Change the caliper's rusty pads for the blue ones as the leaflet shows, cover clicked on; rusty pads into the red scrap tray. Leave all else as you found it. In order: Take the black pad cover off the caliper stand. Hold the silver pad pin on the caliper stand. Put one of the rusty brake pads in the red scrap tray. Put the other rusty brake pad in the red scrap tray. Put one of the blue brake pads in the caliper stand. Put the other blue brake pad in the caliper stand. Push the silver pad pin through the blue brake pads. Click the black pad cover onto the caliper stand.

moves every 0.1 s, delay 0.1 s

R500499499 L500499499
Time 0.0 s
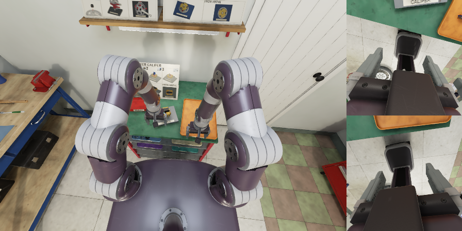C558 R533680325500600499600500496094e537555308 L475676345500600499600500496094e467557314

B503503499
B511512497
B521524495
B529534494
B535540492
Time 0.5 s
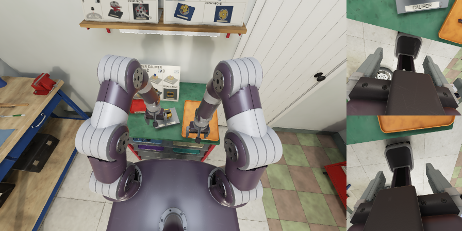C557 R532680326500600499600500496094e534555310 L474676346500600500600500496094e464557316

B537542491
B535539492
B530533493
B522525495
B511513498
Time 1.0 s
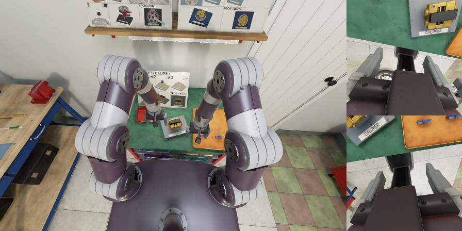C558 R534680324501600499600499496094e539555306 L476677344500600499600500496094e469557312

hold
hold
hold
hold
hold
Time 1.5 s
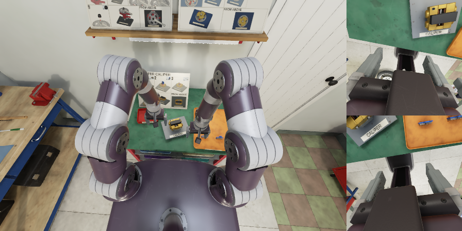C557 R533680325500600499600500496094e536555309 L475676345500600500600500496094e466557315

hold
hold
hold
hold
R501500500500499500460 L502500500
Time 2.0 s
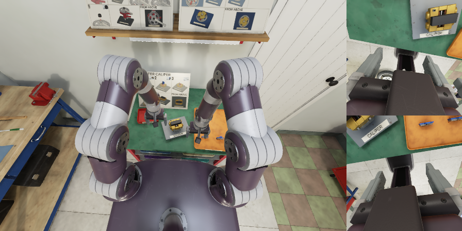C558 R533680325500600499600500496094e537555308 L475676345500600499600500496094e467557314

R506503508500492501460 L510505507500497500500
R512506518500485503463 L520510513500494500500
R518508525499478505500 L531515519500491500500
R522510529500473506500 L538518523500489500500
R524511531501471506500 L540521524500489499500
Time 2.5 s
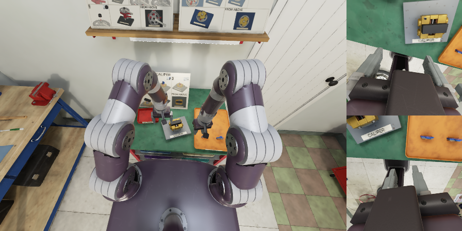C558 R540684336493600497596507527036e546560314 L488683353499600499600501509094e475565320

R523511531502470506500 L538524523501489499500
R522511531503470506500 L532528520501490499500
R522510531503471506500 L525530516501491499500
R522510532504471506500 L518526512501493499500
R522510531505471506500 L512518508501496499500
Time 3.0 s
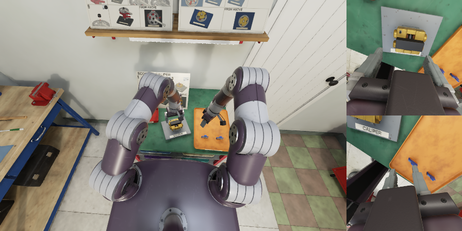C558 R553690353482598494566516574036e558573322 L503698363500600499597501526094e485584327

R521510531505472507500 L506509503501498499500
R521510531505472507500
R521510530506472507500
R520510528507474506500
R515508522506480505500
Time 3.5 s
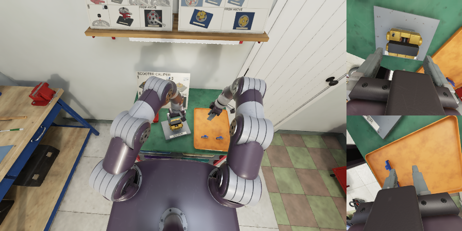C558 R564696370472596491518514597036e568590329 L505700364500600499596500528094e486586327

R509505515504487503500
R504502507503493501500
hold
hold
hold
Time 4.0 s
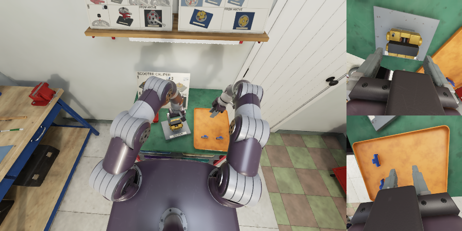C558 R567698374470595491505511599036e570595330 L505700364500600499596500528094e486586327

hold
L499499499
R498498499
hold
hold
L498499499
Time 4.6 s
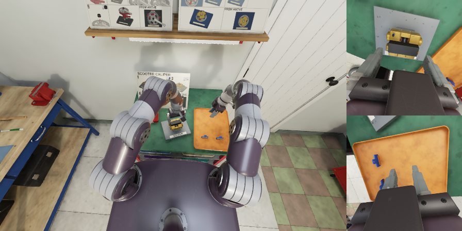C558 R567698374470595491505510599036e570595330 L505700364500600499596500528094e486586327

hold
L498504499
L497514500
L497519500
L497519499
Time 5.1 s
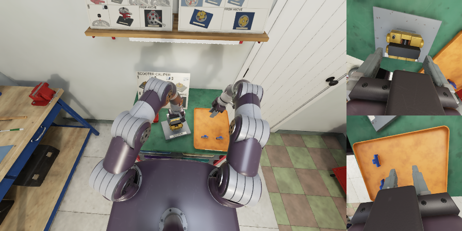C558 R567698374470595492505510599036e570595330 L504705365500600499596500527094e486590329

L498516499
L499513499
L499509499
L499504499
hold
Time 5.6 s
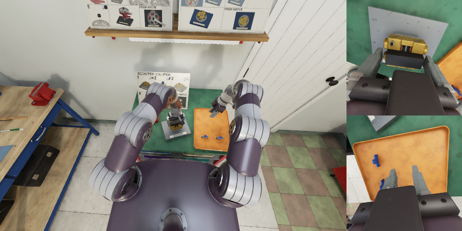C558 R567698374470595491505510599036e570595330 L504712365500600499596500528094e486596330

hold
L499498499500500500460
L499499499500500500460
L499499499501500500460
L498499498500500500490
L499499499500500500490
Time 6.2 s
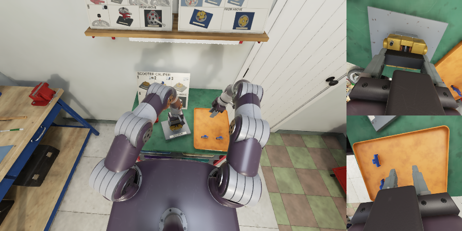C558 R567698374470595491505510599036e570595330 L504712364500600500596500527077e486596330

L499499499500500500490
hold
hold
hold
hold
L499496499
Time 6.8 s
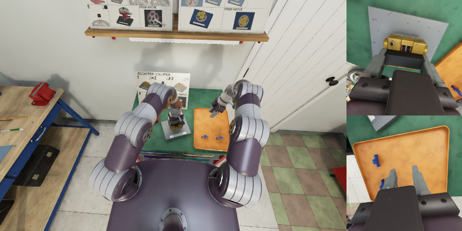C558 R567698374470595491505510599036e570595330 L504712364500600499596500527077e487596330

L499492499
L498490498
L499487499
L499486499
L499487499
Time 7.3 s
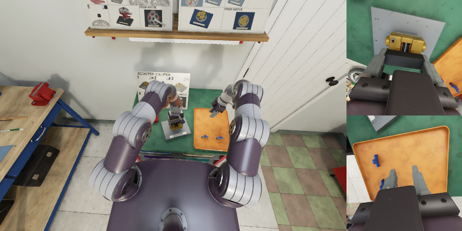C558 R567698374470595491505510599036e570595330 L504706364500600499596500527077e486591329

L499491499
hold
hold
hold
L503499489
L506499477
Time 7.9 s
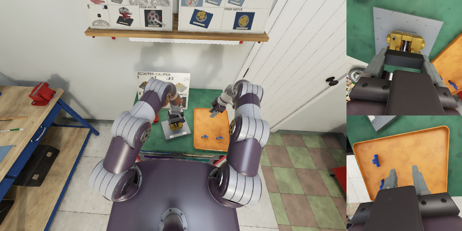C558 R567698374470595491505511599036e570595330 L504704364500600499596500527077e486589328

L509501469
L510505467500500499500
L507516475
L503528485
L501535494
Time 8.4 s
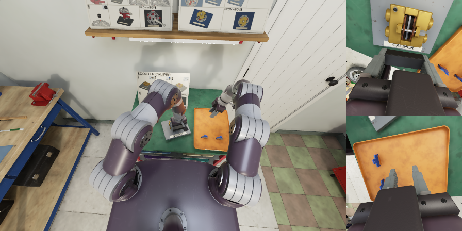C558 R567698375470595492505510599036e570595331 L508710350500600500596500528077e492591325

L499534499
L499527500
L499518499
L499513499
L499510499
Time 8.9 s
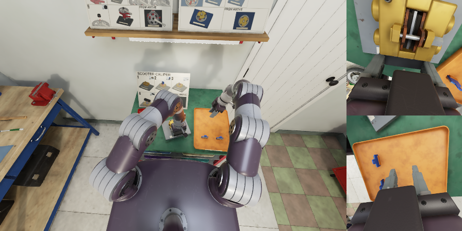C558 R567698374470595492505510599036e570595330 L509725349500600499596500528077e493603326

L499505500
hold
hold
hold
L499499499500500500517
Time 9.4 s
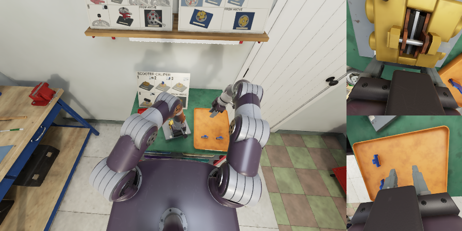C558 R567698374470595491505510599036e570595330 L509727349501600500596499528077e493605326

hold
hold
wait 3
L499490498
L499479498
L499473499
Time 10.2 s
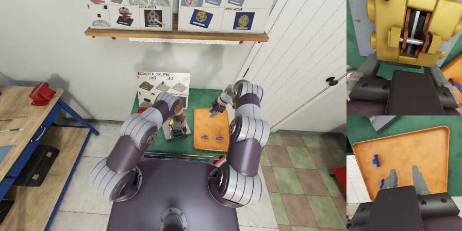C558 R567698374470595491505511599036e570595330 L509724349501600500596499528094e493601326

L499470499500501500460
L499464501500503500460
L500462503500508500460
L500473505500516500478
L501489508500523501500
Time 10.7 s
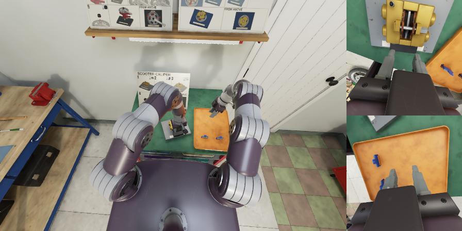C558 R567698375470595491505511599036e570595331 L509706351501600500598499519032e491586323

L502497510500526501500
L502498510500527500500
L502498510500527500500
L501498510500527500500
L501498510501527500500
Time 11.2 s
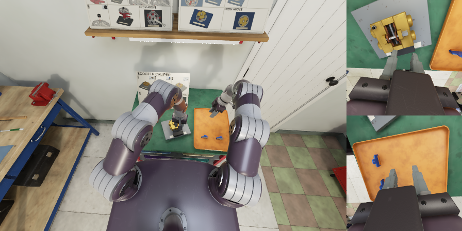C558 R567698374470595491505510599036e570595330 L510705357501600499594499465032e491588325

L502499509501527500500
L502498510500527500500
L502498510500526500500
L501499509501526500500
L502498510501526500500
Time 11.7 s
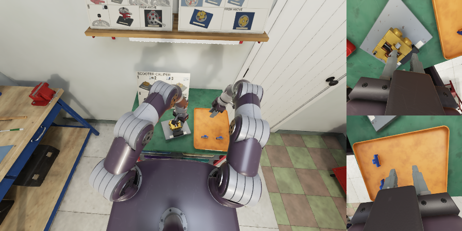C558 R567698374470595491505510599036e570595330 L512704362500600499568499427032e490591326

L502498510500526500500
L501498508500524500500
L500498507501519499500
L500499505501513499500
L500499502500507500500
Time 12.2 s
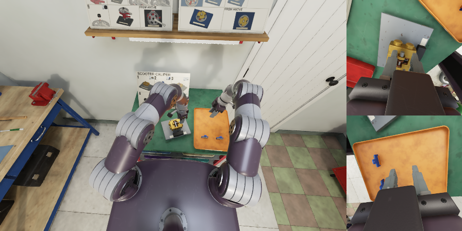C558 R567698374470595491505510599036e570595330 L513704367501600500530499405032e490593328

hold
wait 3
L499499498
hold
L498499498
hold
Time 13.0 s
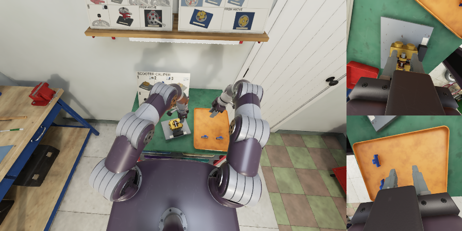C558 R567698374470595491505510599036e570595330 L513704367501600499528499404032e490593328

hold
hold
L500509499500501500497
L500518499
L500519499500500500497
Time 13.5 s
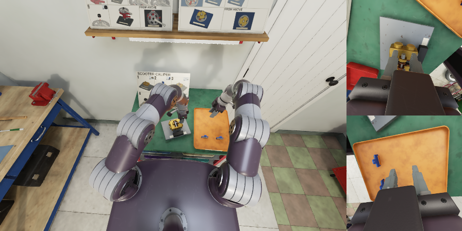C558 R567698374470595492505510599036e570595330 L513708367500600499527499404029e491597328

L499514499
L499507499501500500497
hold
hold
L499499499500500500497
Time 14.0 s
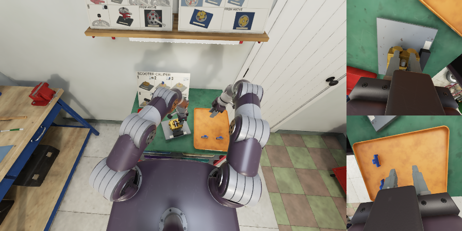C558 R567698374470595491505510599036e570595330 L513712367500600500527500404023e491600329

hold
L499499499500500500497
hold
L499499499500500500497
hold
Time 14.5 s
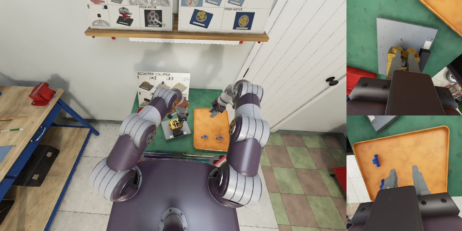C558 R567698374470595491505510599036e570595330 L513712367500600499527499404014e491600329

L499499499500500500497
hold
L499499499500500500497
hold
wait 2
L503499500
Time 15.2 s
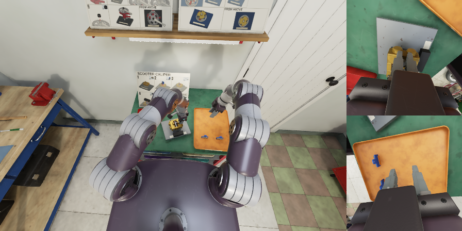C558 R567698374470595491505510599036e570595330 L513712367500600499527499404010e491601329

L508499502
L512498503
L515498504
L517499504
L519499505
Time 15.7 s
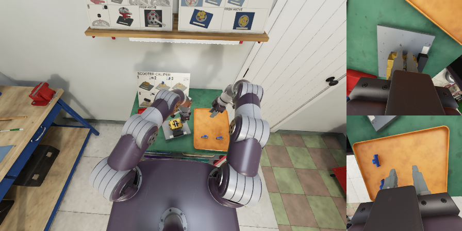C558 R567698374470595491505510599036e570595330 L520712369499600499527499404010e495605328

L518499504
L516497503
L509486502
R496499498500500501500 L499476499
R485497496500498502500 L485473494
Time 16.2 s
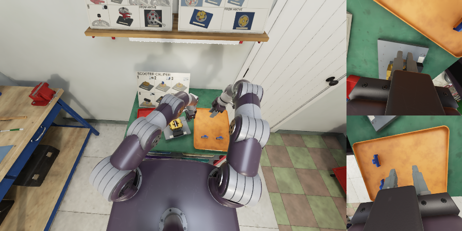C558 R566698374470595491505511599036e569595330 L527707371500600499527499404010e497605327

R472496494500496504500 L472477489
R460495493500495506500 L460486485
R451494492501494508500 L452494483
R448494491501493509500 L449497482
R448494491501493509500 L449498481
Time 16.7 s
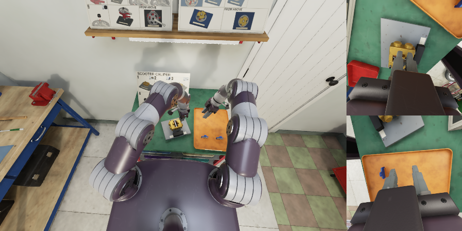C558 R545696371460591488494510599036e561592331 L507700364500600500527500404010e487587327

R447494490501494510500 L449498481
R448495490501494510500 L450498481
R448498490501493510500 L449499480
R450501491502493510500 L449499481
R452507492502494511500 L448498481
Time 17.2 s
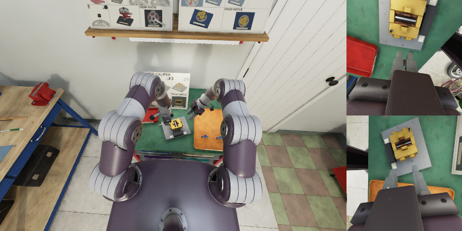C558 R520695367448584484481506598036e549593332 L483700355500600500528499404010e472578327

R458511493502494510500 L449498481
R467511494502495508500 L450499481
R478508495502497506500 L450499481
R489504497 L449498481
L450498481
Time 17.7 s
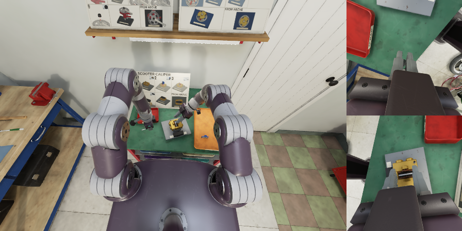C558 R503700364439577482472500596036e542600332 L453699345501600499527499404010e453574326

L450498480
L450498480
L450498481
L450498481
L451498482
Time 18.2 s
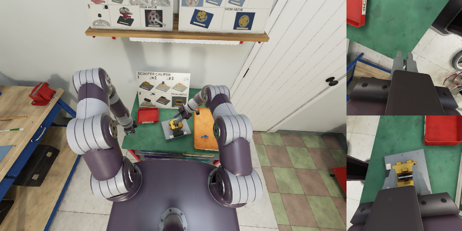C558 R503700364438577482472500596036e543600333 L429698337501600499528499404010e432573320

L455498483
L465499486
L477499490
L488499494
hold
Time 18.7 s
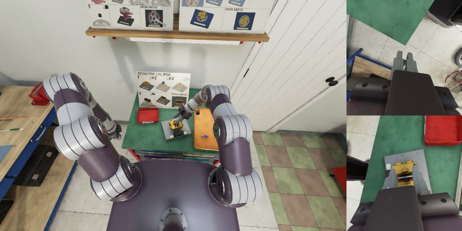C558 R503700364438577482472500596036e543600333 L411698330501600499528499404010e420573315

R501499499 L500499499
hold
hold
hold
R502499498 L501499499
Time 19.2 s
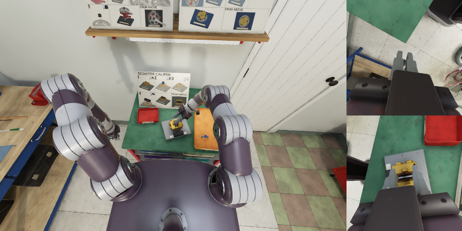C558 R503700364438577482472500596036e543600333 L410698330500600499527499404010e420573315

R503499498 L502499499
hold
hold
hold
R499511498
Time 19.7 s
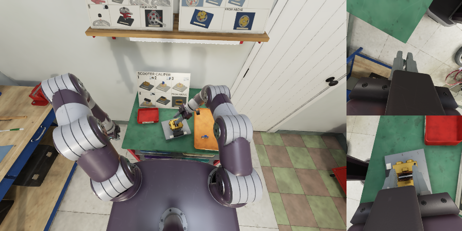C558 R503700364438577482472500596036e543600333 L411698330500600499527499404010e420573315

R498522498499500500500
R499522499
R500517499
R501509499
R501502498 L501498499
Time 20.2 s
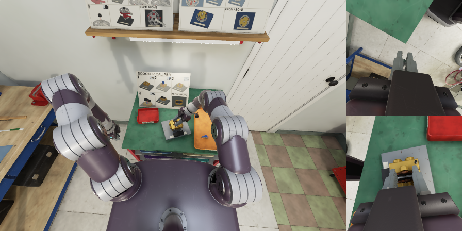C558 R502710363438576481472501596036e542609333 L411698330500600499527499404010e420573315

hold
R500499499500500500464
hold
R501499499
hold
hold
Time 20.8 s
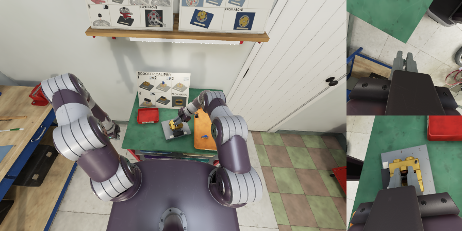C558 R502710363438577481472501596017e542609334 L411698330500600499527499404010e420573315

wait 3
Re501506494 Le500500502
hold
R501495498e501501494
R501487498
R501480499
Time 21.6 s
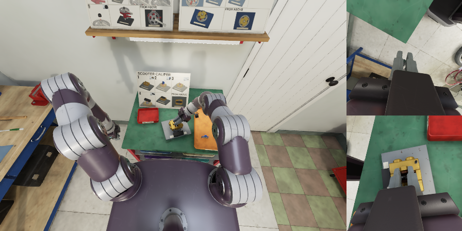C558 R502706363439577481472501596017e543609331 L411698330500600499527499404010e420572315

R501477499
R501476498500500500500
R501472499500502499500
R495470501500506498500
R482472504499511496500
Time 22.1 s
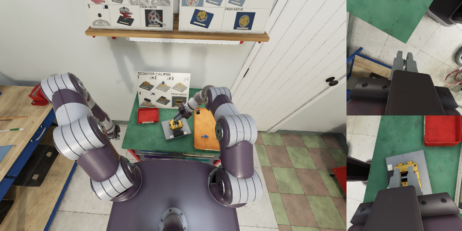C558 R501694364439578485477501597017e542595328 L411698330500600499527499404010e420572315

R468479506499515495500
R456489509500517494500
R451498511500520494500
R454503511499522494500
R460507510499525494500
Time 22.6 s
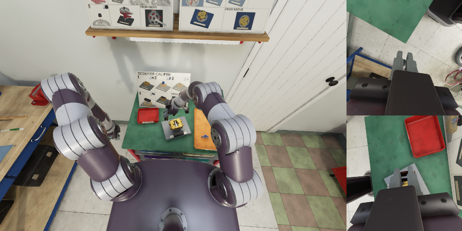C558 R480690369447585502511504599017e526589324 L411698330500600499527499404010e421572315

R469511508499526495500
R475513506499526496500
R479514506499526496500
R480514506500526497500
R481515506501526497500
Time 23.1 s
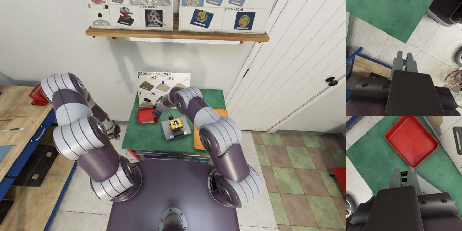C558 R464698374463590525561503580017e511593321 L411698330500600499527499404010e421572315

R484513505501523498500
R488509503502517500500
R492506502502512501500
R493505501501510501500
R493505500501510500500
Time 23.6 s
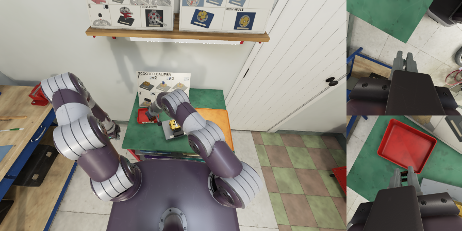C558 R458703376471589535579501562017e502597321 L411698330500600499527499404010e421572315

R492505503502510500500
R491505508505509502500
R489506511507508504500
R488505511508507504500e496524493 Le500501501
R489505511508506504500
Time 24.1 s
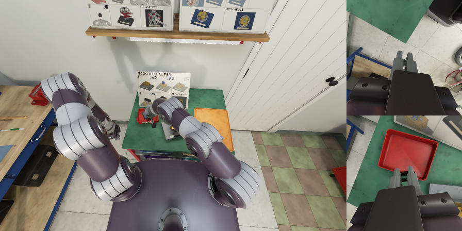C558 R452707380474585547587500549017e498606318 L411698330500600499528499404010e421572315

R488505514509504505500
R488504515510502506500 L501499499
R494502510508501504500
R499500503504500502500
hold
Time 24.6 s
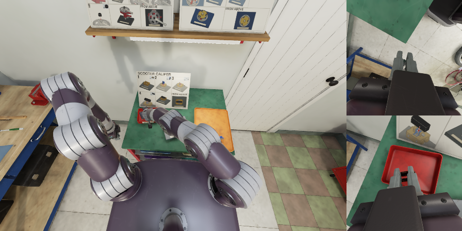C558 R447709386470576558589500546017e499619313 L411697330500600499527499404010e421572315

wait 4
R502498499
hold
hold
R502508498
R502517498
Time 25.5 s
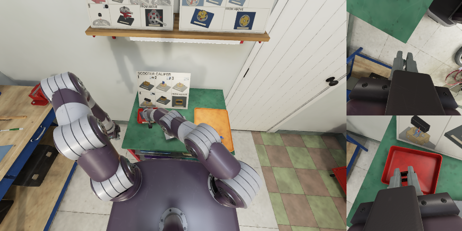C558 R447710386470576558589500546017e499620314 L411697330500600499527499404010e421572316

R501520499500500500500
R501518499
R501515499
R501511499
hold
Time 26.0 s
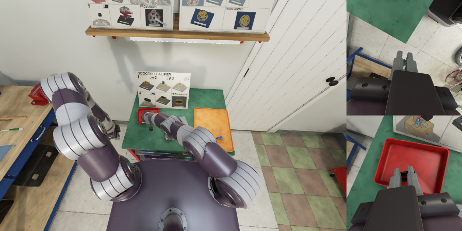C558 R447720387471576558589500546017e499630314 L411697330500600499527499404010e421572315

R502500498
hold
hold
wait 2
R501499499500501500523
hold
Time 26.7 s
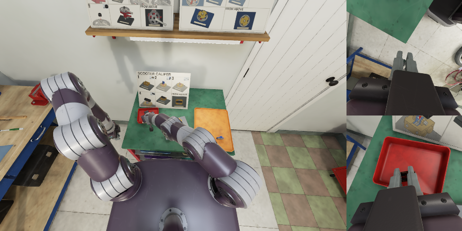C558 R447721387471576558589500545017e499631314 L411697330500600499527499404010e421572315

hold
hold
hold
hold
R501492498
R501486498
